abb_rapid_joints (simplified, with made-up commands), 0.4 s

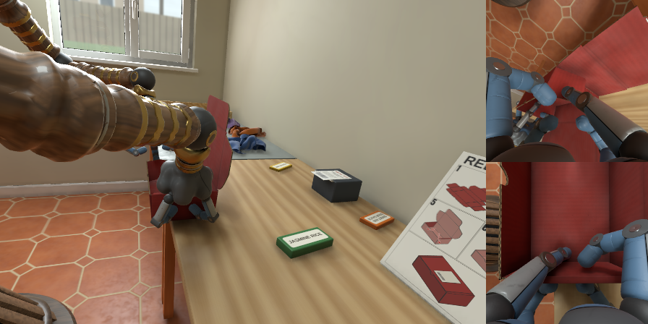R joints 56 61 -110 101 78 -56 90, 594 -105 20, 0 49 -87, 71 -62 -34, 16, tips 0 -2 179, 34 0 132, 0 34 132, -34 0 132. L joints 76 52 -109 118 63 -67 -49, 547 153 70, 13 -48 -87, 8 88 -47, 14, tips 0 0 179, 34 0 132, 0 -34 132, -34 0 132. Torso joints 406. Base. Camera 495 -756 380, 35 88 -31, 94 -34 10
T_ROB_R: MoveAbsJ [56.4,61.5,-110.5,100.9,77.9,-55.5,89.8], v10, fine, tool0;
T_ROB_R: g_MoveTo 16.2;
T_ROB_R: Set_thumb [0.0,-1.7,179.1];
T_ROB_R: Set_index [34.5,-0.1,132.0];
T_ROB_R: Set_middle [-0.2,34.1,131.6];
T_ROB_R: Set_ring [-34.3,-0.1,131.9];
T_ROB_L: MoveAbsJ [76.2,52.4,-109.0,117.7,63.0,-66.8,-48.5], v10, fine, tool0;
T_ROB_L: g_MoveTo 14.3;
T_ROB_L: Set_thumb [0.0,-0.4,178.7];
T_ROB_L: Set_index [34.5,0.1,131.9];
T_ROB_L: Set_middle [0.1,-34.2,132.2];
T_ROB_L: Set_ring [-34.4,0.1,132.0];
Set_torso [406.3];
Set_base [0.0,0.0,0.0];

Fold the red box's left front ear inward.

T_ROB_R: MoveAbsJ [56.1,61.0,-110.9,100.5,77.4,-55.3,89.8], v20, fine, tool0;
T_ROB_R: g_MoveTo 25.4;
T_ROB_R: Set_thumb [0.0,-10.7,184.1];
T_ROB_R: Set_index [34.5,-0.1,131.9];
T_ROB_R: Set_middle [-0.3,34.2,131.5];
T_ROB_R: Set_ring [-33.6,-0.7,132.4];
T_ROB_L: MoveAbsJ [70.8,50.4,-107.2,117.1,59.8,-67.5,-44.0], v150, fine, tool0;
T_ROB_L: g_MoveTo 15.2;
T_ROB_L: Set_thumb [0.0,0.7,178.7];
T_ROB_L: Set_index [34.4,0.1,132.3];
T_ROB_L: Set_middle [0.2,-34.0,133.0];
T_ROB_L: Set_ring [-34.2,0.1,131.6];
